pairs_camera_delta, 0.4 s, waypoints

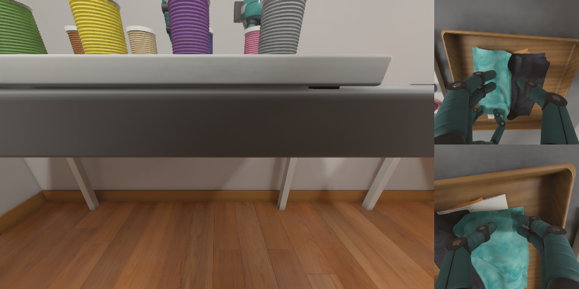R 82 -169 347, 0 92 40, -6 40 -92, 34, tips 0 -26 145, 12 25 146, -12 25 147. L -92 -267 363, 1 90 44, -1 -44 90, 35, tips 0 27 146, 12 -25 146, -12 -25 146. Base. Head 0 23. Camera 3, 0 -92 -39

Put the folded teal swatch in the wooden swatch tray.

R: position x=+1 y=+2 z=+1 rotation rx=-1.2 ry=-0.1 rz=+0.1 grip=-3 thumb thumb_x=+0 thumb_y=+3 thumb_z=+1 index index_x=+0 index_y=-4 index_z=+0 middle middle_x=+0 middle_y=-3 middle_z=-1 | L: position x=+0 y=+0 z=+0 grip=+1 thumb thumb_x=+0 thumb_y=+0 thumb_z=+0 index index_x=+0 index_y=+0 index_z=+0 middle middle_x=+0 middle_y=+0 middle_z=+0 | base forward=+0 left=+0 turn_left=+0.0
